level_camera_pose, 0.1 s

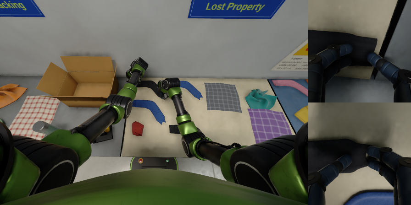R 66 803 487, 3 100 2, 62 0 -78, 24, tips 0 -21 146, 12 20 146, -12 20 147. L -157 802 600, 0 99 12, -100 0 -4, 23, tips 0 20 145, 12 -19 147, -12 -20 147. Base. Head 0 62. Camera 1621, 0 89 47, 100 0 0
R517701372503600502562500422024t500500500i500500500m500500500 L461700400500599512400500496023t500500500i500500500m500500500 B500500500 E500500

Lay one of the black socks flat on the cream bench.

R517702372503600502562500422024i500501500m500500499 L461701400500599512400500496023 E501500
